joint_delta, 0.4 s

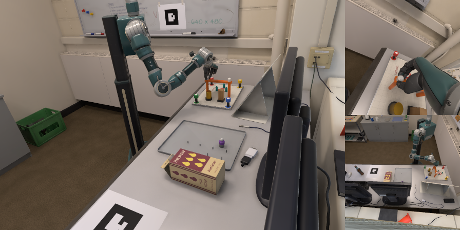R joints 16 23 -14 110 54 -85 -18, 470 -74 879, -11 16 -98, 65 76 5, 11, tips 16 34 124, 24 60 125, 6 59 125, -10 43 56, -22 42 51. Torso joints 726. Base. Camera 174 -1490 1420, 2 87 -49, 99 -8 -10

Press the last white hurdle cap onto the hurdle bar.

R497500497495496502498489t502525490i498489497m500488495r500500500l500500500 T499 B500500500
